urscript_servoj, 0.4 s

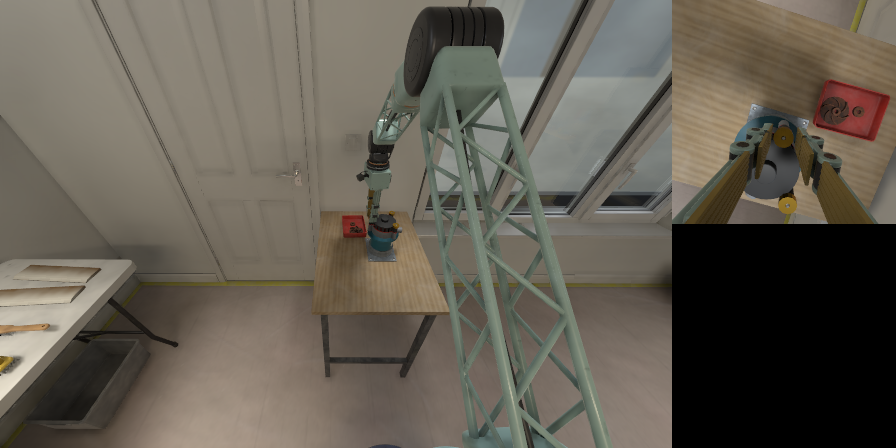R joints -3 47 82 0 50 -96, 927 44 218, 0 0 -100, 99 15 0, 37. Torso joints 147. Base. Camera 67 210 830, 79 0 -61, 0 -100 0
servoj([-0.0487, 0.8275, 1.4371, 0.0014, 0.8799, -1.6744])
rq_move(201)
set_torso([0.147])
set_base([0.000, 0.000, 0.0000])

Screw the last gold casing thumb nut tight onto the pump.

servoj([-0.0488, 0.8274, 1.4374, 0.0009, 0.8809, -1.7746])
rq_move(229)
set_base([0.000, 0.000, 0.0002])
